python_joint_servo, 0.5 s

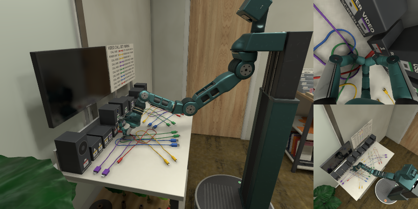R joints -16 46 67 27 -88 72, 701 196 31, 61 -3 -79, 35 -89 30, 1, tips 0 -10 137, 5 3 135, -8 5 138. Torso joints 547. Base. Camera 298 1028 535, 22 -91 -35, -97 -23 -1
arm.servo_j([-0.273, 0.801, 1.162, 0.478, -1.529, 1.261])
arm.gripper.move(0.001)
arm.move_thumb(0.000, -0.010, 0.137)
arm.move_index(0.005, 0.003, 0.135)
arm.move_middle(-0.008, 0.005, 0.138)
torso.move(0.547)
base.move(0.000, 0.000, 0.000)

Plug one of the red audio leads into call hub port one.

arm.servo_j([-0.267, 0.818, 1.118, 0.482, -1.506, 1.242])
arm.gripper.move(0.000)
arm.move_thumb(0.000, 0.000, 0.129)
arm.move_index(-0.005, -0.003, 0.127)
arm.move_middle(0.007, -0.004, 0.126)
